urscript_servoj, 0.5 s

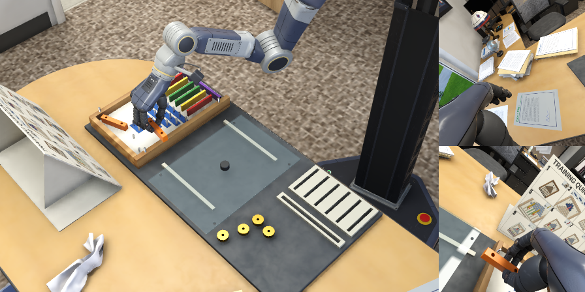R joints 64 27 -31 94 24 -78 -12, 477 -459 111, 3 0 -100, 96 -27 3, 9, tips 15 34 124, 23 59 125, 6 58 125, -10 43 56, -22 42 51. L joints 74 82 -32 115 83 -115 29, 371 334 413, 0 0 -100, -100 0 0, 96, tips 15 12 123, 21 -106 124, 4 -106 125, -13 -107 122, -28 -104 102. Torso joints 555. Base. Camera 1179 297 1189, -52 -40 -76, -58 82 -4
servoj([1.1113, 0.4682, -0.5426, 1.6335, 0.4136, -1.3644, -0.2043]) # right
rq_move(230) # right
set_thumb([0.015, 0.034, 0.124]) # right
set_index([0.023, 0.059, 0.125]) # right
set_middle([0.006, 0.058, 0.125]) # right
set_ring([-0.010, 0.043, 0.056]) # right
set_little([-0.022, 0.042, 0.051]) # right
servoj([1.2877, 1.4264, -0.5624, 2.0095, 1.4503, -2.0130, 0.5015]) # left
rq_move(0) # left
set_thumb([0.015, 0.012, 0.123]) # left
set_index([0.021, -0.106, 0.124]) # left
set_middle([0.004, -0.106, 0.125]) # left
set_ring([-0.013, -0.107, 0.122]) # left
set_little([-0.028, -0.104, 0.102]) # left
set_torso([0.555])
set_base([0.000, 0.000, 0.0000])

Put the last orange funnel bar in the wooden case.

servoj([1.1091, 0.4575, -0.4948, 1.5614, 0.2477, -1.2813, -0.0258]) # right
rq_move(255) # right
set_thumb([0.016, 0.047, 0.120]) # right
set_index([0.022, 0.053, 0.123]) # right
set_middle([0.006, 0.053, 0.123]) # right
set_little([-0.021, 0.041, 0.051]) # right
